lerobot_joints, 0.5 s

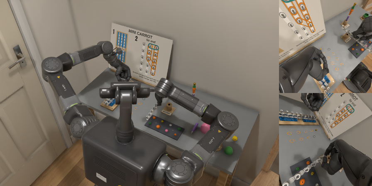R joints 96 11 -74 106 59 -85 55, 464 98 104, 0 0 -100, 81 59 0, 0, tips 17 35 107, 19 56 109, 6 45 63, -10 43 56, -22 42 51. L joints -31 118 39 91 135 -71 9, 468 322 134, -51 -35 -79, -86 30 42, 0, tips 17 -40 106, 20 -51 107, 6 -44 68, -10 -42 60, -22 -40 55. Torso joints 168. Base. Camera -407 -430 1132, 58 44 -69, 55 -83 -5
{"right_j1.pos": 95.8, "right_j2.pos": 11.2, "right_j3.pos": -73.6, "right_j4.pos": 106.1, "right_j5.pos": 58.6, "right_j6.pos": -85.1, "right_j7.pos": 54.9, "right_grip.pos": 0, "right_thumb_x.pos": 17.3, "right_thumb_y.pos": 35.4, "right_thumb_z.pos": 106.9, "right_index_x.pos": 18.8, "right_index_y.pos": 55.6, "right_index_z.pos": 108.6, "right_middle_x.pos": 6.4, "right_middle_y.pos": 44.9, "right_middle_z.pos": 63.0, "right_ring_x.pos": -10.0, "right_ring_y.pos": 43.3, "right_ring_z.pos": 55.8, "right_little_x.pos": -21.5, "right_little_y.pos": 42.0, "right_little_z.pos": 50.9, "left_j1.pos": -31.1, "left_j2.pos": 117.7, "left_j3.pos": 39.3, "left_j4.pos": 90.5, "left_j5.pos": 135.4, "left_j6.pos": -70.7, "left_j7.pos": 8.7, "left_grip.pos": 0, "left_thumb_x.pos": 17.2, "left_thumb_y.pos": -39.8, "left_thumb_z.pos": 106.0, "left_index_x.pos": 19.8, "left_index_y.pos": -51.4, "left_index_z.pos": 107.4, "left_middle_x.pos": 6.3, "left_middle_y.pos": -44.0, "left_middle_z.pos": 67.6, "left_ring_x.pos": -10.1, "left_ring_y.pos": -41.5, "left_ring_z.pos": 60.2, "left_little_x.pos": -21.7, "left_little_y.pos": -40.1, "left_little_z.pos": 54.7, "t1.pos": 168.5, "forward.pos": 0.0, "left.pos": 0.0, "turn_left.pos": 0.0}

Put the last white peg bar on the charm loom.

{"right_j1.pos": 95.8, "right_j2.pos": 11.0, "right_j3.pos": -73.7, "right_j4.pos": 106.0, "right_j5.pos": 58.6, "right_j6.pos": -85.2, "right_j7.pos": 54.9, "right_grip.pos": 0, "right_thumb_x.pos": 18.0, "right_thumb_y.pos": 42.2, "right_thumb_z.pos": 103.7, "right_index_x.pos": 19.8, "right_index_y.pos": 50.1, "right_index_z.pos": 105.4, "right_middle_x.pos": 6.4, "right_middle_y.pos": 45.0, "right_middle_z.pos": 62.9, "right_ring_x.pos": -10.1, "right_ring_y.pos": 43.5, "right_ring_z.pos": 55.4, "right_little_x.pos": -21.1, "right_little_y.pos": 42.0, "right_little_z.pos": 51.0, "left_j1.pos": -31.1, "left_j2.pos": 117.6, "left_j3.pos": 39.3, "left_j4.pos": 90.4, "left_j5.pos": 135.4, "left_j6.pos": -70.8, "left_j7.pos": 8.5, "left_grip.pos": 0, "left_thumb_x.pos": 17.4, "left_thumb_y.pos": -41.3, "left_thumb_z.pos": 105.2, "left_index_x.pos": 19.4, "left_index_y.pos": -49.2, "left_index_z.pos": 106.4, "left_middle_x.pos": 6.3, "left_middle_y.pos": -44.1, "left_middle_z.pos": 67.7, "left_ring_x.pos": -10.2, "left_ring_y.pos": -41.8, "left_ring_z.pos": 60.6, "left_little_x.pos": -20.8, "left_little_y.pos": -39.9, "left_little_z.pos": 54.1, "t1.pos": 168.5, "forward.pos": -0.1, "left.pos": 78.3, "turn_left.pos": 0.3}
